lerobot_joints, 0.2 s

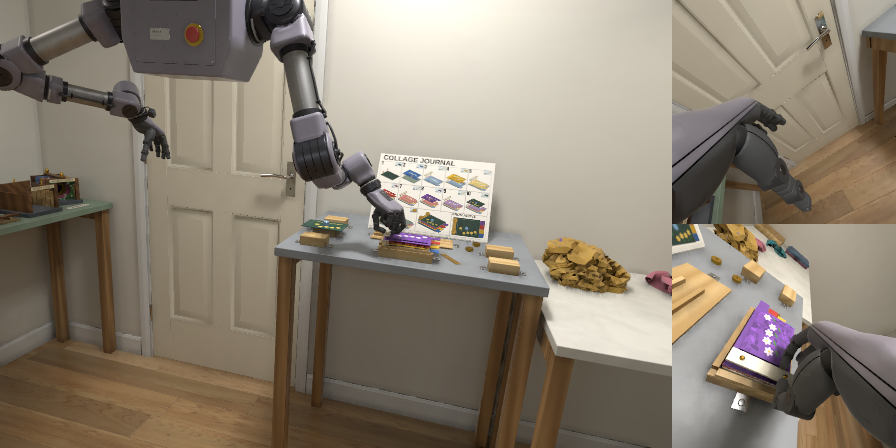R joints -23 20 104 -17 -91 108, 249 -483 62, 1 -1 -100, -18 -98 1, 6, tips 15 30 109, 22 57 110, 5 45 63, -12 43 56, -28 40 51. L joints -49 55 142 4 -55 53, 291 343 216, 0 0 -100, -100 0 0, 96, tips 15 12 123, 26 -105 124, 5 -106 125, -16 -106 122, -40 -102 103. Torso joints 757. Base. Camera -1020 -641 400, 94 24 -24, 26 -96 7
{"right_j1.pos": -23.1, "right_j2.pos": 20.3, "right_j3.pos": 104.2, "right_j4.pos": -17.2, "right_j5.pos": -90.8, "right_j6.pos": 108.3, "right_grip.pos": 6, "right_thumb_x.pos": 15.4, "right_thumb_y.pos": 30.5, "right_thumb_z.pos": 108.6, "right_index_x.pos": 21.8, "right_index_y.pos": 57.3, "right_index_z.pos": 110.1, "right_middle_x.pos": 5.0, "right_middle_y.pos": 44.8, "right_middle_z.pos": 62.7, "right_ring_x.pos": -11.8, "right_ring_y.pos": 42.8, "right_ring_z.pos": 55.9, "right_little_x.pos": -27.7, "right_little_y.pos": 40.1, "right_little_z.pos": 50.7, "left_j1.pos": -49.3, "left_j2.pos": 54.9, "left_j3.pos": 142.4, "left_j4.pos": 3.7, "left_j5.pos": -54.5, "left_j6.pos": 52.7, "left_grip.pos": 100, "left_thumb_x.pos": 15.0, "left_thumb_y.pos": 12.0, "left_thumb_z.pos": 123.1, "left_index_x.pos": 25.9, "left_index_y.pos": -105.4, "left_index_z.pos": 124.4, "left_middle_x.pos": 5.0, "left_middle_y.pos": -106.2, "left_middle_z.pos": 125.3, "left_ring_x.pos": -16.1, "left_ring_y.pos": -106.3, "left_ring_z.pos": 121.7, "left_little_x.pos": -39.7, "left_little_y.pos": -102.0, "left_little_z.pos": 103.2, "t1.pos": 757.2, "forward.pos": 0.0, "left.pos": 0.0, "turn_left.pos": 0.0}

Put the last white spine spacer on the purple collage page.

{"right_j1.pos": -22.9, "right_j2.pos": 19.9, "right_j3.pos": 103.1, "right_j4.pos": -17.6, "right_j5.pos": -89.9, "right_j6.pos": 108.4, "right_grip.pos": 0, "right_thumb_x.pos": 17.2, "right_thumb_y.pos": 39.0, "right_thumb_z.pos": 105.0, "right_index_x.pos": 20.8, "right_index_y.pos": 49.5, "right_index_z.pos": 106.0, "right_middle_x.pos": 5.0, "right_middle_y.pos": 44.8, "right_middle_z.pos": 62.6, "right_ring_x.pos": -11.7, "right_ring_y.pos": 42.8, "right_ring_z.pos": 55.8, "right_little_x.pos": -27.5, "right_little_y.pos": 40.2, "right_little_z.pos": 50.7, "left_j1.pos": -49.2, "left_j2.pos": 54.8, "left_j3.pos": 142.4, "left_j4.pos": 3.8, "left_j5.pos": -54.6, "left_j6.pos": 52.6, "left_grip.pos": 100, "left_thumb_x.pos": 15.0, "left_thumb_y.pos": 11.9, "left_thumb_z.pos": 123.1, "left_index_x.pos": 25.9, "left_index_y.pos": -105.4, "left_index_z.pos": 124.4, "left_middle_x.pos": 5.0, "left_middle_y.pos": -106.2, "left_middle_z.pos": 125.3, "left_ring_x.pos": -16.1, "left_ring_y.pos": -106.3, "left_ring_z.pos": 121.7, "left_little_x.pos": -39.7, "left_little_y.pos": -102.0, "left_little_z.pos": 103.2, "t1.pos": 757.2, "forward.pos": 0.0, "left.pos": -0.1, "turn_left.pos": 0.0}
